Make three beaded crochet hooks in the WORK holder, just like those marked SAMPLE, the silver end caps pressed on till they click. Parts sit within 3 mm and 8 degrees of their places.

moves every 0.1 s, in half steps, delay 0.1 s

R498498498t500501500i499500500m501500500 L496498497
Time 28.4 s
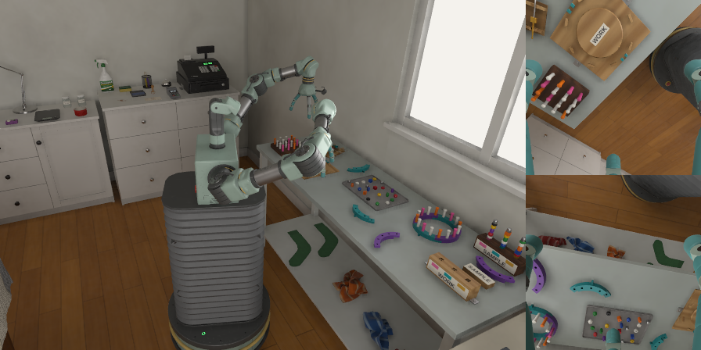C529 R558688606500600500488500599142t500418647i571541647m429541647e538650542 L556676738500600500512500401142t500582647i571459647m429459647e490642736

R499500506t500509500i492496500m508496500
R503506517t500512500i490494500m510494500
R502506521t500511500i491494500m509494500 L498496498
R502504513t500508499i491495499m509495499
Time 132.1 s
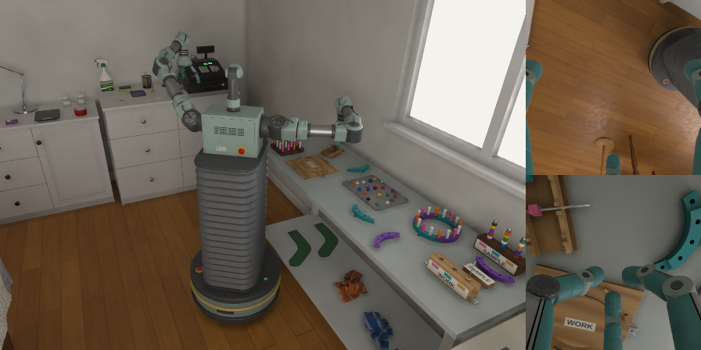C529 R611730762510599509521506403022t500481646i516509647m483509646e607683686 L376665834500600499599500485142t500582647i571459647m429459647e360630768

B526520529
B516512517
hold
hold
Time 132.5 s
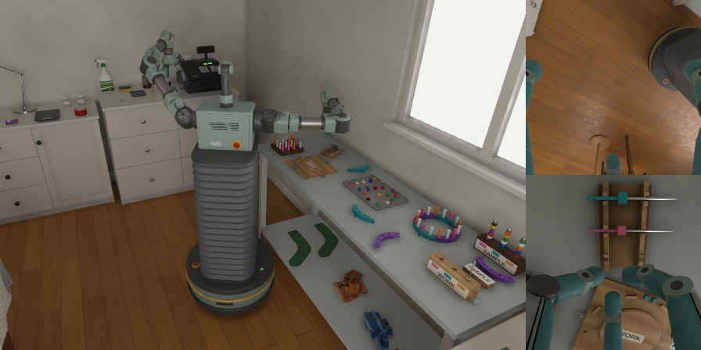C529 R596729788510599510530506405022t500481646i516509647m483509646e599683712 L356665838501600500600499494142t500582647i571459647m429459647e346629771

hold
hold
hold
hold
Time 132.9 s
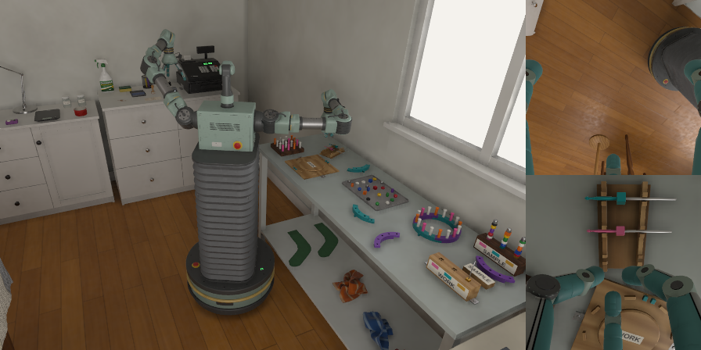C529 R598730786509599510530507405022t500481646i516509647m483509646e600683712 L358663836500600500600500494142t500582647i571459647m429459647e347630772

hold
hold
hold
hold
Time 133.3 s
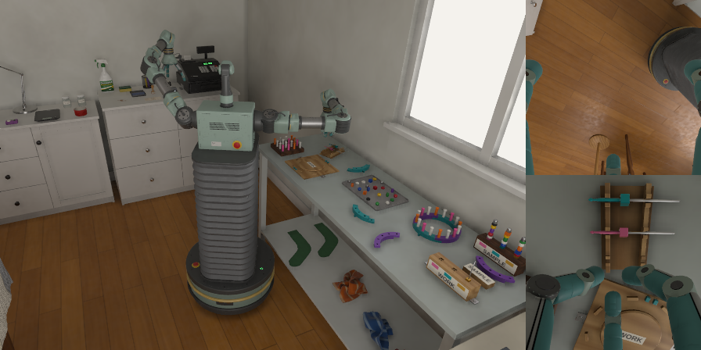C529 R597730787509599510530507405022t500481646i516509647m483509646e599683712 L357664837500600500600500494142t500582647i571459647m429459647e346630772

hold
hold
R512508502
R530520504
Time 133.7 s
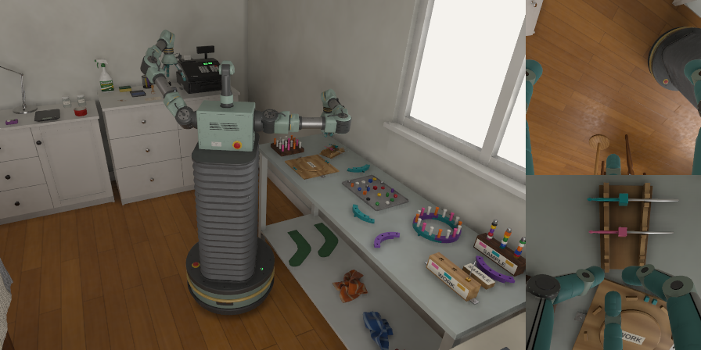C529 R597730787509599510530507405022t500481646i516509647m483509646e599683712 L357664837500600500600500494142t500582647i571459647m429459647e346630772

R558540510
R578554516500502500500
R590564518
R588564518
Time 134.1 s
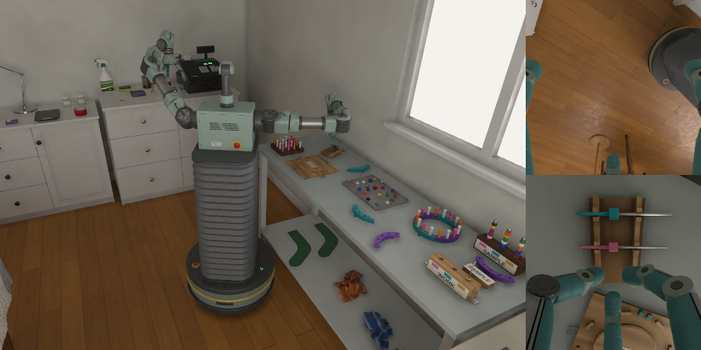C529 R608737790509599510530507405022t500481646i516509647m483509646e599683714 L357664837500600500600500494142t500582647i571459647m429459647e346630772

R572550514
R550534508502502498500
R528516504
hold
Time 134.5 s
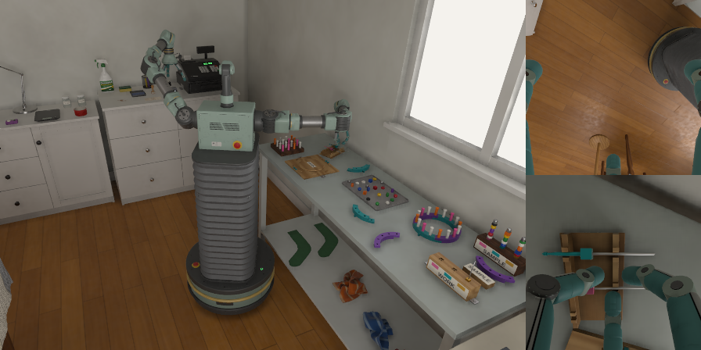C529 R620747792509599510529507404022t500481646i516509647m483509646e599683718 L357664837500600500600500494142t500582647i571459647m429459647e346630772

hold
hold
R510502494
R524508488
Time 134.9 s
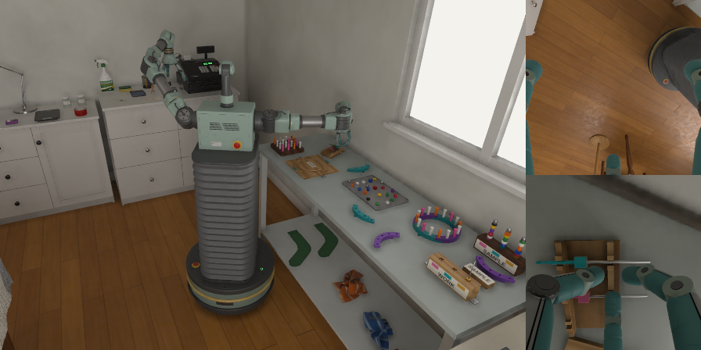C529 R622747792510599510529507404022t500481646i516509647m483509646e599683718 L357664837500600500600500494142t500582647i571459647m429459647e346630772

R540518484
R544524482
R534532486
R520536492
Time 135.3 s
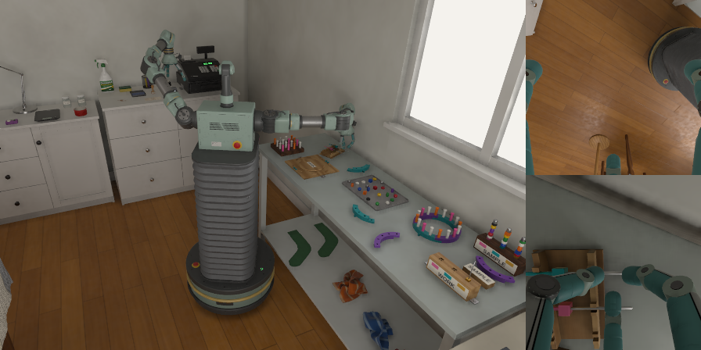C529 R628751790509599510528507404022t500481646i516509647m483509646e599683718 L357664837500600500600500494142t500582647i571459647m429459647e346630772

R506532496
R500526498
R498514498
hold
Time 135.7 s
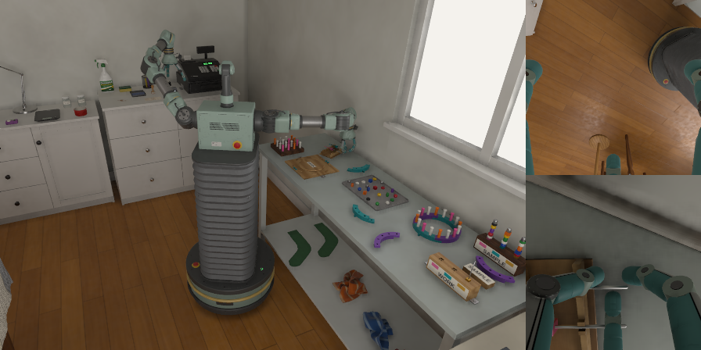C529 R630757790510599510529507404022t500481646i516509647m483509646e599684719 L357664837500600500600500494142t500582647i571459647m429459647e346630772

R498498498
R498496498500498500500
hold
R498496498
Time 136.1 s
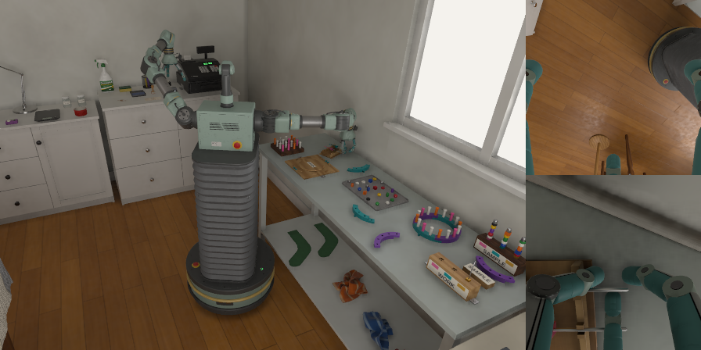C529 R630758790510599510529507405022t500481646i516509647m483509646e599684719 L357664837500600500600500494142t500582647i571459647m429459647e346630772

Ri498498500m503499500
hold
Ri497498500
Ri497499500m503499500
Ri497499500m503499500
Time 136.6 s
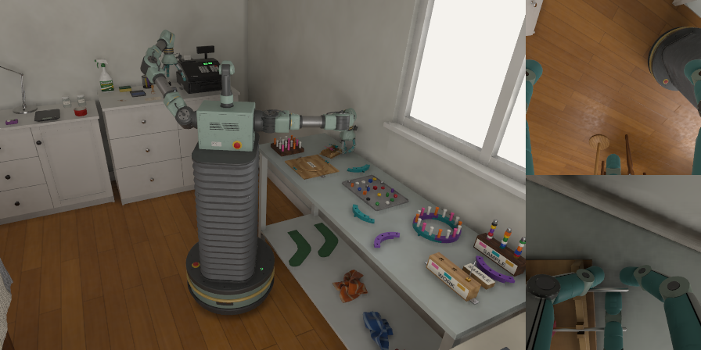C529 R630758790509599510529507405018t500481646i514508647m486508646e599684719 L357664837500600500600500494142t500582647i571459647m429459647e346630772

Ri497499500m502498500
Ri497498500m502498500
Rm502498500
Ri498498500m503499500
Ri497498500m503499500
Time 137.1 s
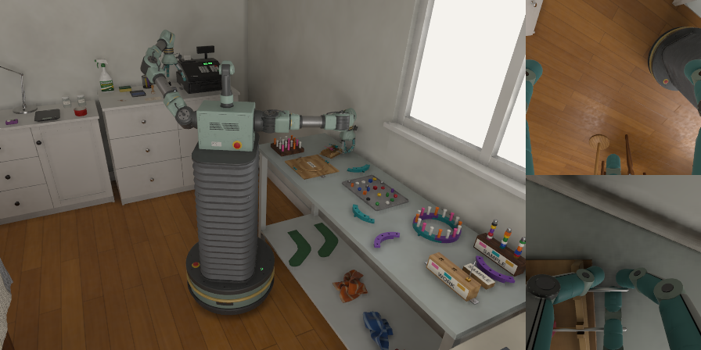C529 R630758790509599510529507405013t500481646i510506647m489506646e599684719 L357664837500600500600500494142t500582647i571459647m429459647e346630772

Rm503499500
Rm503498500
hold
Rm501499500
R498494498
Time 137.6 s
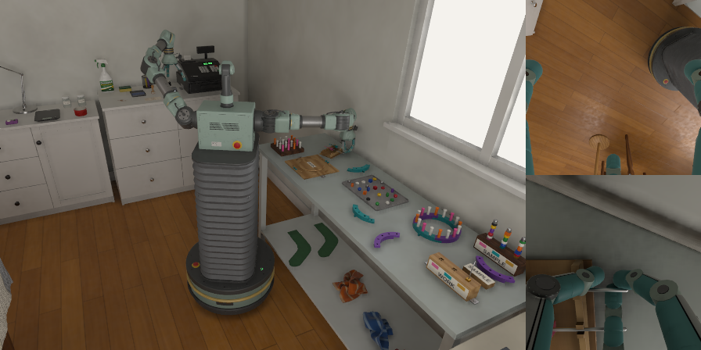C529 R630758790509599510529507405008t500481646i508504647m493504647e599684719 L357664837500600500600500494142t500582647i571459647m429459647e346630772

R496482500
R492466502
R484454510
R476448516
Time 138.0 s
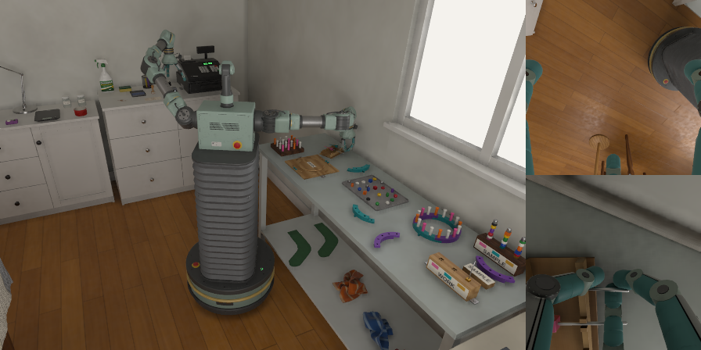C529 R629755790509599510529507405008t500481646i508504647m492504647e599684719 L357664837500600500600500494142t500582647i571459647m429459647e346630772

R468448526
R466450530500502500500
R464452530
R466452528
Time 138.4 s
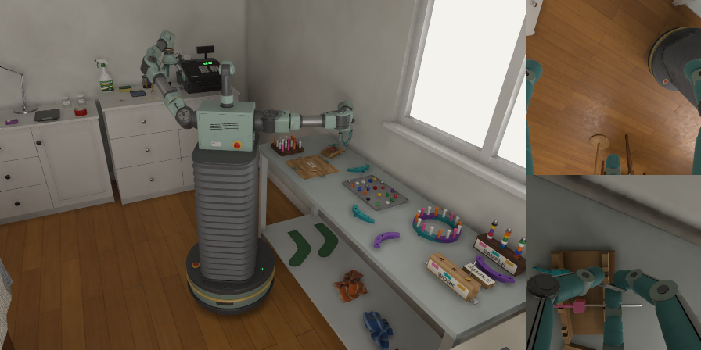C529 R624746795509599510529507405008t500481646i508504647m492504647e599682720 L357664837500600500600500494142t500582647i571459647m429459647e346630772

R466450528
R464452530
R462456530e494478534
R462460530
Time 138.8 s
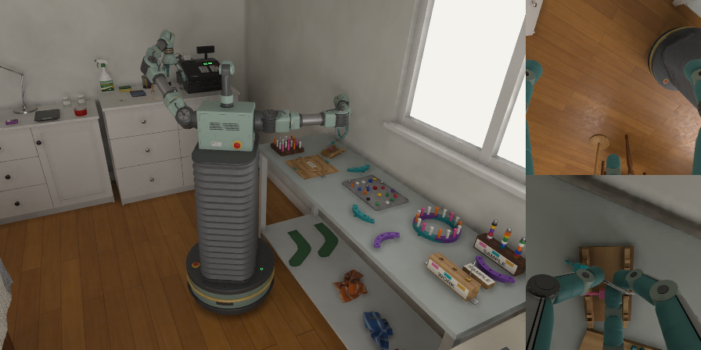C529 R618737801509599510529507404008t500481646i508504647m492504647e599680725 L357664837500600500600500494142t500582647i571459647m429459647e346630772

R470468526
R476476518
R486486510
hold
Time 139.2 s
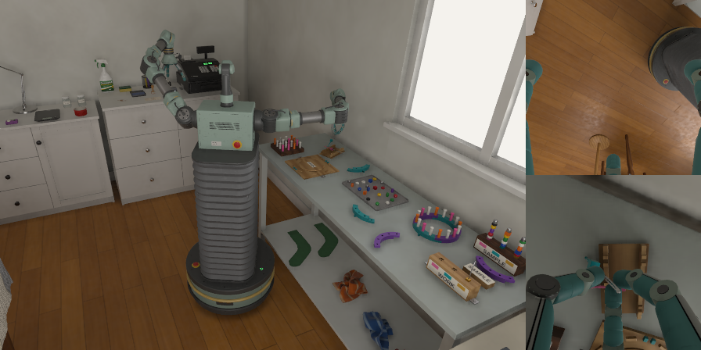C529 R614733805509599510529507404008t500481646i508504647m492504647e598677729 L357664837500600500600500494142t500582647i571459647m429459647e346629772

hold
hold
Rt500503501i498499498m502499498
hold
Rt500503501m502499499
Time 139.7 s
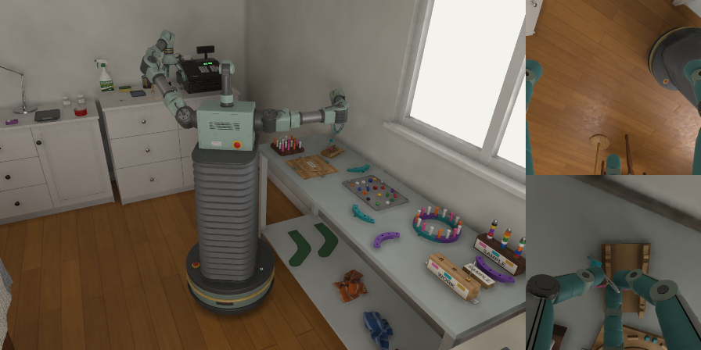C529 R613733805509599510529507404006t500482647i507504646m493504646e598677729 L357664837500600500600500494142t500582647i571459647m429459647e346629772

Rt500503501
Rt500504500
Rt500505499
Rt500506499
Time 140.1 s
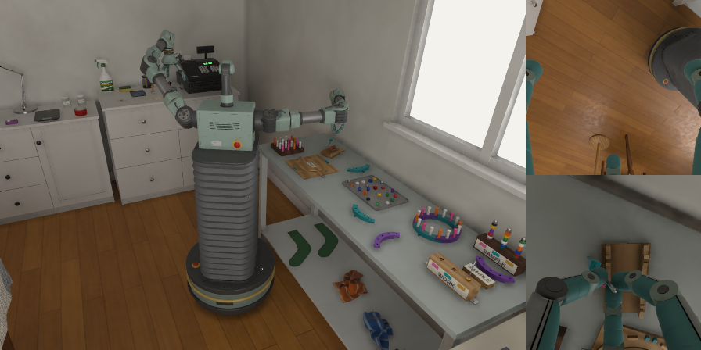C529 R613733805509599510529507404002t500485648i506503645m494503646e598677729 L357664837500600500600500494142t500582647i571459647m429459647e346629772

Ri499500500
Rt500506499i499499500m501498499
Rt500507498i498498500
Rt500509496i498497499m501496498
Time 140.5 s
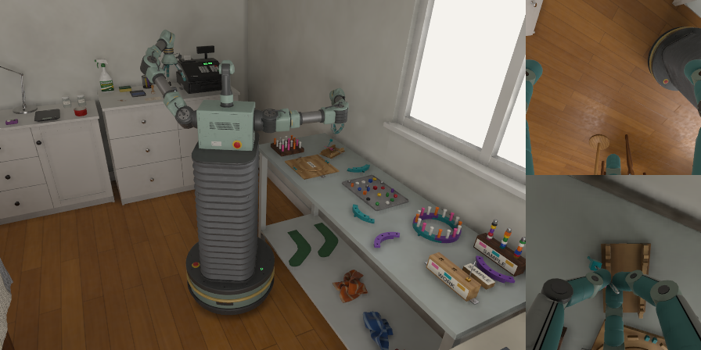C529 R613733805509599510529507404001t500489648i506504646m494504646e598677729 L357664837500600500600500494142t500582647i571459647m429459647e346629772

Rt500510495i497496499m502495498
Ri497495497m502493497
R496496500
R486490508
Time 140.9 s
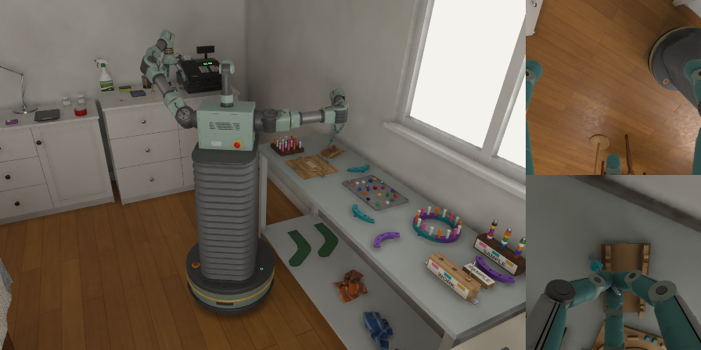C529 R613733805509599510529507404000t500491647i506503647m493505646e598677729 L357664837500600500600500494142t500582647i571459647m429459647e346629772

R476478518
R470454524
R472430522
R470404512500502498500
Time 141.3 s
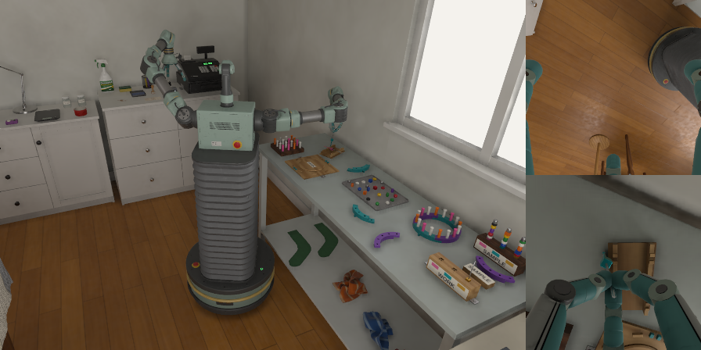C529 R610730808509599510529507404000t500492647i506501645m492504646e597676732 L357664837500600500600500494142t500582647i571459647m429459647e346629772

R468394500498506498500
R454408488494518496500
R444432478488530492500e486454522
R436452472486536490500e486460524
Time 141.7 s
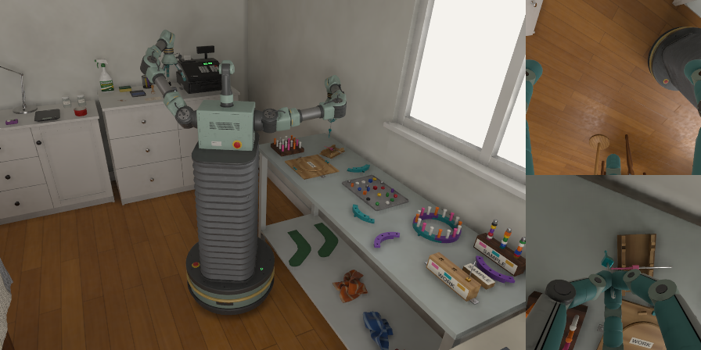C529 R605714809511599509525506403000t500492647i506501645m492504646e596670735 L357664837500600500600500494142t500582647i571459647m429459647e346629772

R436462472486536492500
R446472476488528494500
R462482482492520496500
R478490488494512498500
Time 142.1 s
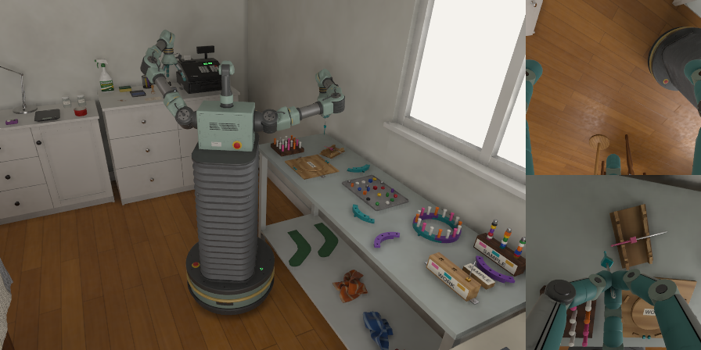C529 R594707805517599498505497400000t500492647i506501645m492504646e594664737 L357664837500600500600500494142t500582647i571459647m429459647e346630772

hold
hold
R500496498
hold
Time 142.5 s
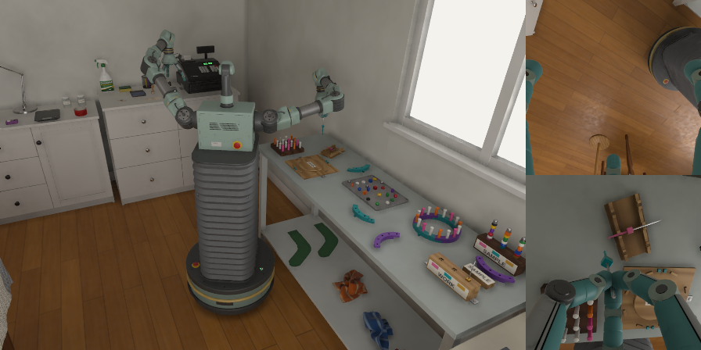C529 R592706803517598494499494400000t500492647i506501645m492504646e594663739 L357664837500600500600500494142t500582647i571459647m429459647e346630772

B499500499
B494496493
B484488483
B471480471
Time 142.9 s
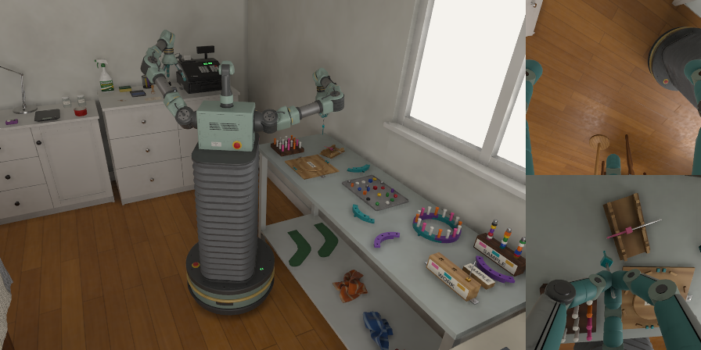C529 R593706801517598493498494400000t500492647i506501645m492504646e596663732 L359665838501600499600499493142t500582647i571459647m429459647e350630771

B461474460
B453470452
B449468448
B448467447
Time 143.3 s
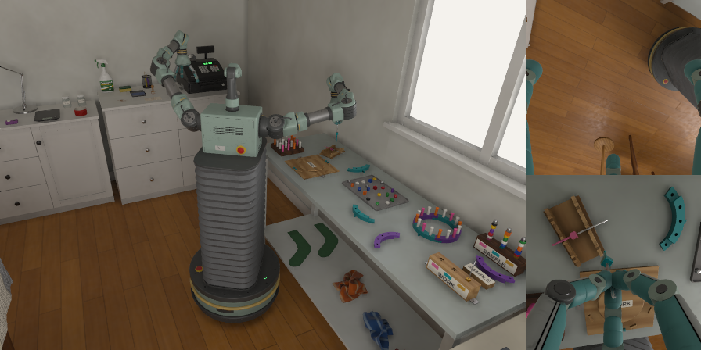C529 R612706769516598492487494401000t500492647i506501645m492504646e606663704 L383664830500600500598500482142t500582647i571459647m429459647e363629766

B451469449
B457473455
B466478464
B477484475
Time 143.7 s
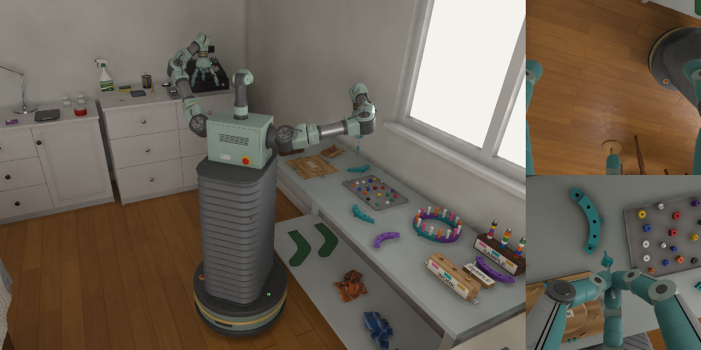C529 R631706722515598490473494404000t500492647i506501645m492504646e615663660 L414663817500600500595500468142t500582647i571459647m429459647e386630757

R495496506499500498500 B489492488
B494495493
B491488486
B482477473
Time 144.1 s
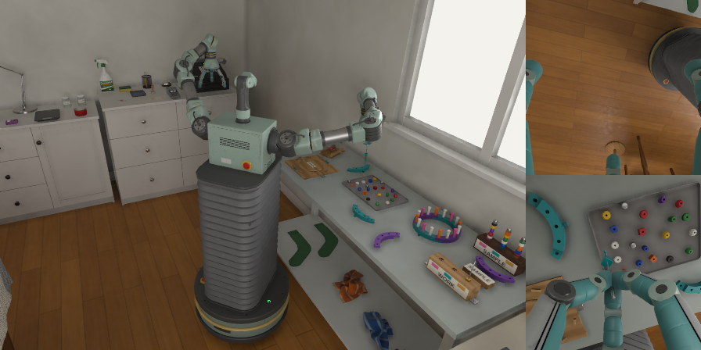C529 R636706706515598489467494406000t500492647i506501645m492504646e618662642 L424665813500600499593499463142t500582647i571459647m429459647e396630753

B472466461
B465458453
B461454447
R498498496 B460453446
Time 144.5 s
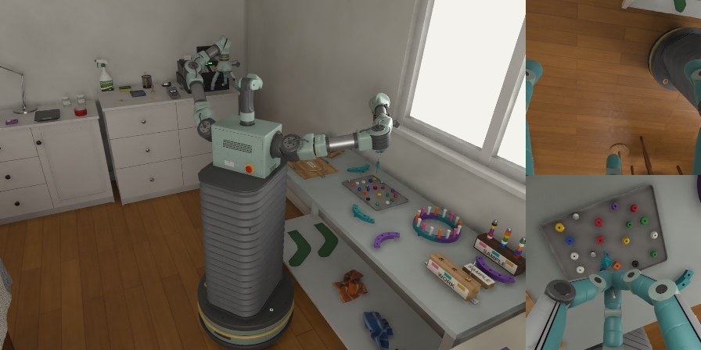C529 R650706667513598488456495410000t500492647i506501645m492504646e624663601 L453663799500600500587500451142t500582647i571459647m429459647e417629743

B462456448
B467461454
B474469463
B482478474
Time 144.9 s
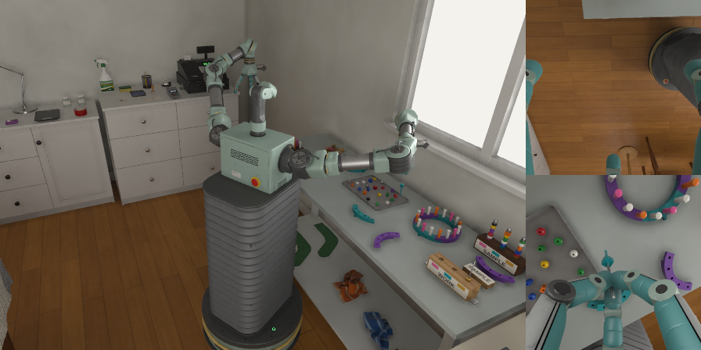C529 R659706624511598486445495417000t500492647i506501645m492504646e625663569 L482664781500600500580500440142t500582647i571459647m429459647e437630733

B491489487
B496493492
B496486487
B491472475
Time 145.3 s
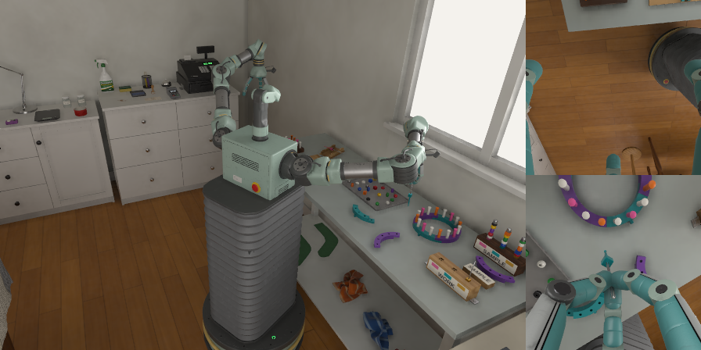C529 R661706607511598485440494420000t500492647i506501645m492504646e625663552 L493665774500600499577499436142t500582647i571459647m429459647e448630727

B485460464
B481450455
B478444450
B477443448
